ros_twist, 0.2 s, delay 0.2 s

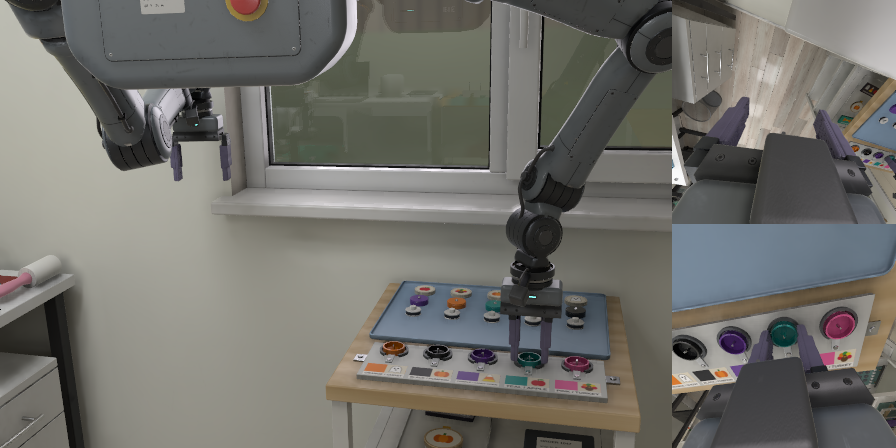R 260 -410 29, 0 0 -100, -15 -99 0, 37. L 599 229 264, 0 0 -100, 0 -100 0, 94. Base. Camera -943 -260 586, 95 13 -27, 12 -99 -4

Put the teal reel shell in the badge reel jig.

right_twist: {linear: {x: 0.000, y: 0.000, z: 0.000}, angular: {x: 0.00, y: 0.00, z: 0.00}}
right_gripper: {position: 0.052}
left_twist: {linear: {x: 0.000, y: 0.000, z: 0.000}, angular: {x: 0.00, y: 0.00, z: 0.00}}
left_gripper: {position: 0.094}
cmd_vel: {linear: {x: 0.000, y: 0.000}, angular: {z: 0.00}}
